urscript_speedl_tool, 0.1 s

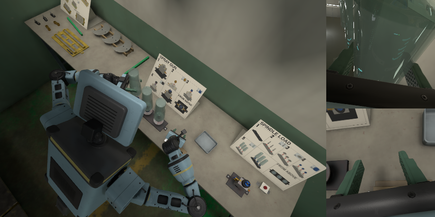R 184 1067 339, 38 72 58, 83 1 -55, 60. L -96 921 602, 94 -18 -28, 29 1 96, 73. Base. Camera 1190, 6 90 44, 100 -7 0

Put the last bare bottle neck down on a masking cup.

speedl(in_tool([0.000, 0.000, 0.000, 0.00, 0.00, 0.00]), a=5) # right
rq_move(115) # right
speedl(in_tool([0.023, -0.002, -0.005, 0.00, 0.00, 0.00]), a=5) # left
rq_move(110) # left
set_base([0.000, 0.000, 0.00])
